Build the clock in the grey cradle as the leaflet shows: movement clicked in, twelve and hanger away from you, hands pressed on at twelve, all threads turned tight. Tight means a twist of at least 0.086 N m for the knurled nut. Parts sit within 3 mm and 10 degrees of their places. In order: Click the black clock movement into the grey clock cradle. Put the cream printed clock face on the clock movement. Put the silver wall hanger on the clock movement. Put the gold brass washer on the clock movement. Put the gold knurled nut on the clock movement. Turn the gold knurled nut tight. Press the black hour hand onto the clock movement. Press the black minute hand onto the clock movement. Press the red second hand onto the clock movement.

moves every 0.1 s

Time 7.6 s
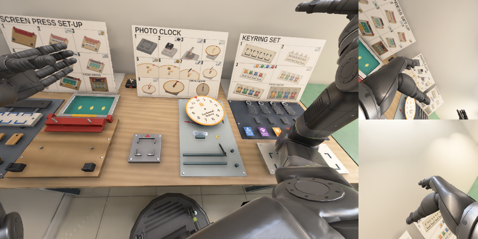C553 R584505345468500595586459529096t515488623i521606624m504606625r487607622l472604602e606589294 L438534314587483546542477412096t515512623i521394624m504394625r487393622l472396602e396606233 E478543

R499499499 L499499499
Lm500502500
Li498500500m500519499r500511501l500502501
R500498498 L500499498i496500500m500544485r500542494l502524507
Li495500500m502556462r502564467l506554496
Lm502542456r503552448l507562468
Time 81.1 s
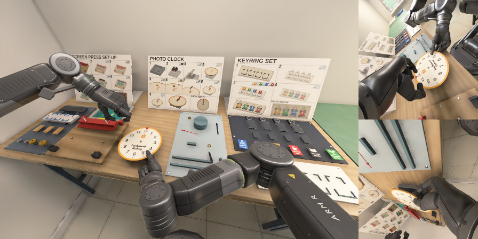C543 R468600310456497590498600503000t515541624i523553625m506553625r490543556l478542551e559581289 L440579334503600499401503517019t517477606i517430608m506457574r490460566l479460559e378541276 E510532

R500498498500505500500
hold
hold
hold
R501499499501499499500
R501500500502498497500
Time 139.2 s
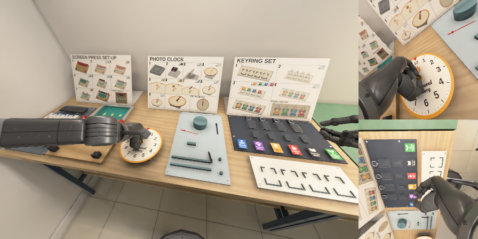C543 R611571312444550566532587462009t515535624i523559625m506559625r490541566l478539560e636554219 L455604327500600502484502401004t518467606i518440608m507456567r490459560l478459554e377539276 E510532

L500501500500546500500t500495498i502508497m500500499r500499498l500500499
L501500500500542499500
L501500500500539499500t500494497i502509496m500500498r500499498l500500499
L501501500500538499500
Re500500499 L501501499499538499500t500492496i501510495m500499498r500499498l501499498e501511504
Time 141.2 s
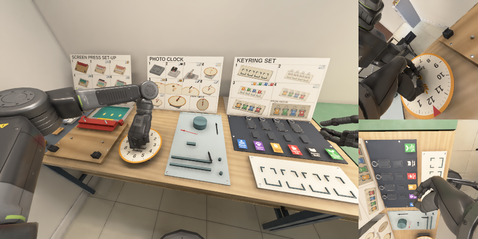C543 R610571312444550566532587462009t515535624i523559625m506559625r490541566l478539560e635554218 L456604326499600498534502594005t518467606i518440608m507455564r490457556l479458551e409542304 E510532

hold
L499500499500502500500
hold
Lt500493497m500500499
Lt500496499i501505498
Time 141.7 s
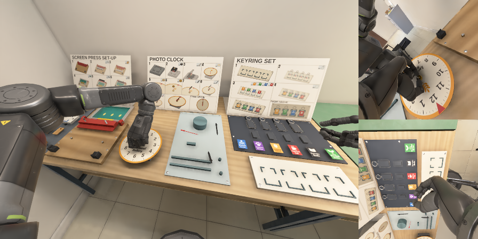C543 R610571312444550566532587462009t515535624i523559625m506559625r490541566l478539560e635554218 L456604326499600498542502591005t518467606i518440608m507455564r490457556l479458551e411541305 E510532

Lt500501500i500500501m500500501
L499500499499498500500i500499500m500500501
Lt500502500i500498500
L500500499500493500500t500503501i499497500
L500499499500485500500t500505502i499496500
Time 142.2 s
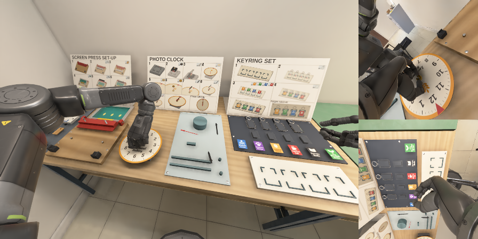C543 R610571312444550566532587462009t515535624i523559625m506559625r490541566l478539560e635554218 L456604326499600497539503592008t518469606i518438608m507455564r490457556l479458551e411541305 E510532

L500499500500470500500t500503500i499495500m500501504r500502504l500501503e489501495
L499499501500455500500m500500506r500501504
L499499501500444500500i500498499m500500506r500501503l501503504e470502484
L498499501500440500500m499500505r500502504l500501504
L498498501500439500500m499501504r500502504l500501504e459503473
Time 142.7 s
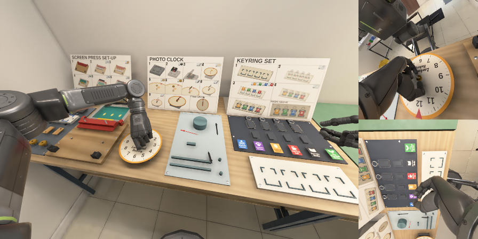C543 R610571312444550566532587462009t515535624i523559625m506559625r490541566l478539560e635554218 L457605326500600498467502594013t518472606i517434608m507456571r490459561l479461556e400543299 E510532

L499499500500439499500e456503467
L499499500500439499500r500500502
L498498500500439499500m500500501r500500502l500500502e458500458
L497498500500441499500
L498499500501444499500
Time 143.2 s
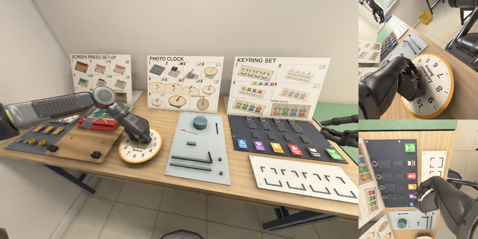C543 R611571312444550566532587462009t515535624i523559625m506559625r490541566l478539560e636553218 L456604327502600499403502522012t518472606i518433608m506457574r490460565l478461560e380543281 E510532

L498500499501448500500e475500466
Re500501501 L499499499501454500500
L499498499501459500500
L500499498500462500500
L500499498500462499500e494504491
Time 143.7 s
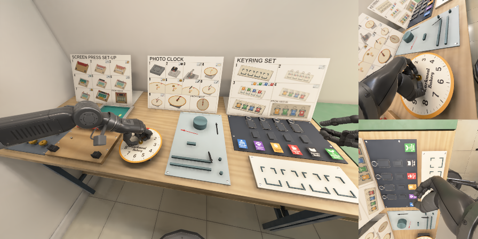C543 R611571312444550566532587462009t515535624i523559625m506559625r490541566l478539560e635554218 L455604327502600501414502449012t518472606i518433608m506457574r490460566l478461560e372543269 E510532

Re500500499 L499499498500462500500e497510496
Re500500499 L498499498500461500500e500512502
L498499499500458500500
L499499500501455500500
L500499500501451500500
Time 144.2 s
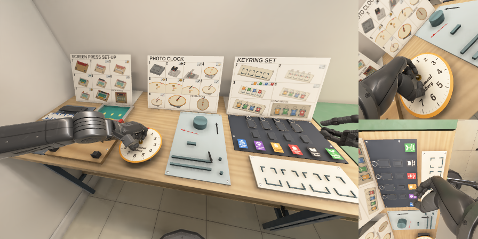C543 R611570312444550566533587462009t515535624i523559625m506559625r490541566l478539560e636553218 L455604326501600502464502407012t518472606i518433608m506457574r490460566l478461560e373546271 E510532

L500498499501446501500
L499499498500442501500
L500499498500440501500e551485552
L500499498500439501500e554485547
L500499497499439501500e559477539
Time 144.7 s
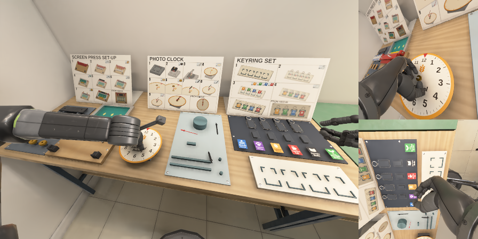C543 R610571312444550566532587462009t515535624i523559625m506559625r490541566l478539560e635553218 L455604326500600503555502417012t518472606i518433608m506457574r490460566l478461560e393540293 E510532

L500499497499442502500e556468529
L500498498499450502500e546472519
L500497499500463501500e531481511
L499499498499480500500
L498499499
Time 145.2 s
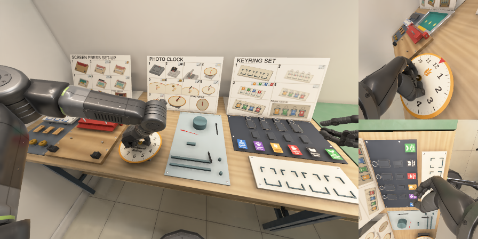C543 R610571312444550566532587462009t515535624i523559625m506559625r490541566l478539560e635553218 L455604326497600501596503474012t518472606i518433608m506457574r490460566l478461560e410530301 E510532

L498500499499499500500
hold
Lt500498500i500501500
Lt500495500i501505500
hold
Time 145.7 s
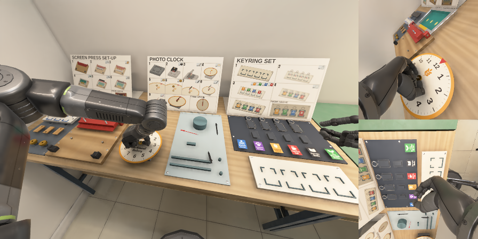C543 R610571312444550566532587462009t515535624i523559625m506559625r490541566l478539560e635554218 L455604326497600501597503475008t518469606i518436608m506457574r490460566l478461560e410530302 E510532

L499499499500501500500i500505500
Lt500502500i500505500
L499499499500502500500t500503500i500505500
L499500500500502500500t500502500i500501500
L499500499500508500500t500497498i501503498m500500499r500499499l501500499
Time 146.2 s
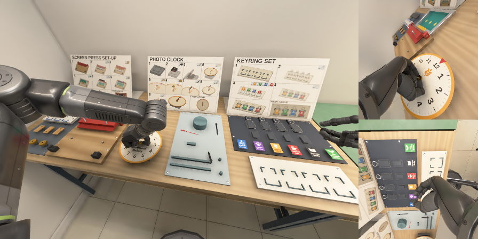C543 R610571312444550566532587462009t515535624i523559625m506559625r490541566l478539560e635554218 L455604326497600501596503472007t518470607i518440608m506457574r490460566l478461560e410530302 E510532

L499500499500516500500m500500498r500499498l501500497
L498499500500532500500t500496498i500504498m500500497e482495489
L498499501500547499500t500497500r500500498
L498500501500557499500t500497499i501505498m500500498r500500498l500499498e456500472
L498500501500560499500t500496499m500500498
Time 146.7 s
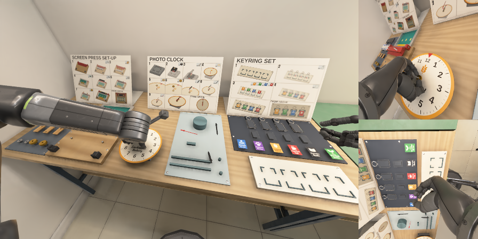C543 R610571312444550566532587462009t515535624i523559625m506559625r490541566l478539560e635553218 L455604326499600502557502418004t518467606i518440608m506456570r490460563l479460556e399529295 E510532

L499500501500560500500i501506497m500500498r499499498e443522459
L499500501501560500500t500495498i501507497m500500498l500500499
L500500501501557499500t500494497i501508496m500500498r500499498l500500499
L500500500500553499500
L500500500500548499500t501493497i502509496m500499498r500499498l500500498
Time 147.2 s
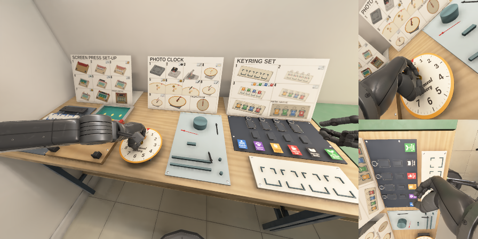C543 R611571312444550566532587462009t515535624i523559625m506559625r490541566l478539560e636554218 L455604327500600502467502406004t518467606i518440608m506456568r490458560l478460555e376540275 E510532

L500500500500544499500
L500500500500540499500t500492496i502511495r500500498l500499498e493504487
Re500503501 L501500500500539499500
L501500499500538499500t500490495i502511494m500500498r500500499e499508502
Re500504501 L501500500501539500500e502515508
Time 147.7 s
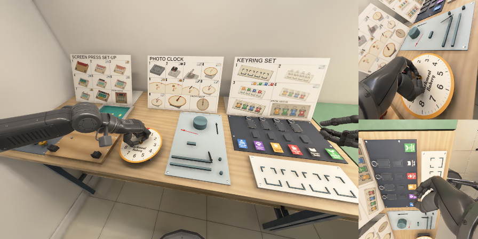C543 R611571312444550566532587462009t515535624i523559625m506559625r490541566l478539560e635554218 L456604327502600501416503446004t518467606i518440608m506455565r490458558l478459553e372543268 E510532

L501500499500540500500t500489494i502513493r500499499l501500499e506517513
L501500499500545500500e511517521
L501500499500550499500t500488494m500500499r500499498l500499499
L502500498500555499500
L502500498500558500500
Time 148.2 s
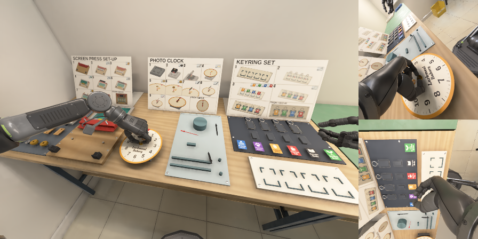C543 R611572313444550566532587462009t515535624i523559625m506559625r490541566l478539560e636554219 L456605328503600500403503522005t520467607i518441608m506455564r490457556l478458551e378551280 E510532

L501500497499555500500
L501500497499546500500e531500533
L500500497499530500500
L499500497500515501500
Lt497488493i503513492m500499499
